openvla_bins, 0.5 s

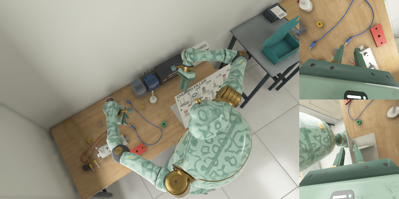R 205 -66 1469, -9 87 49, -43 -48 77, 28. L -148 133 1553, 34 40 85, -15 91 -37, 32. Base. Camera 1624, -5 -38 -92

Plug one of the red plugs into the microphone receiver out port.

125 123 124 128 128 128 64 128 128 128 128 128 128 73 128 128 128
